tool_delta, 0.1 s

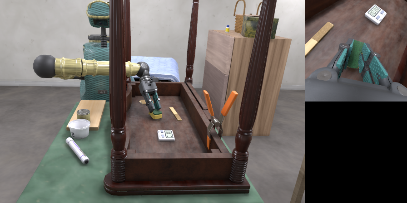R 29 495 1193, 33 70 -63, -88 0 -47, 24. Camera 1457, 1 36 93, 100 -4 0

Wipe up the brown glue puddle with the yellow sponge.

R494500507500500500498
